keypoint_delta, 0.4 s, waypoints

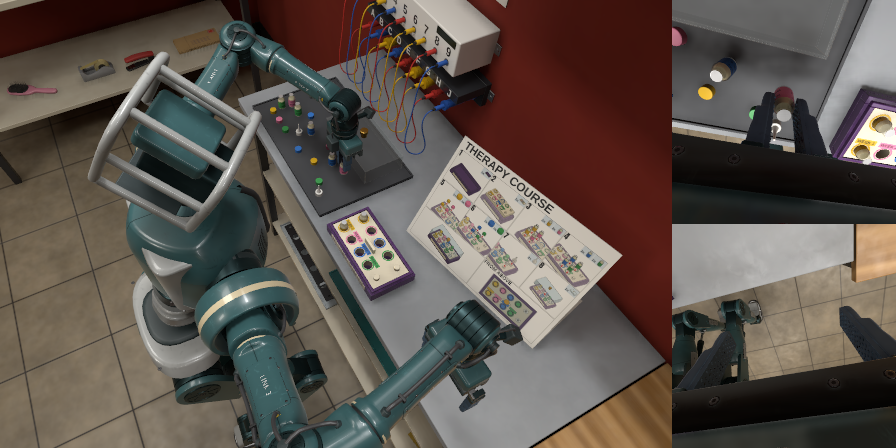R 193 889 286, 0 100 0, 45 0 -89, 110. L 21 1046 909, 0 100 0, 47 0 -88, 21. Base. Camera 1937, 0 83 56, 100 0 0

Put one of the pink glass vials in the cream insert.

R500500500 L555474358497501505502500495 B500500500
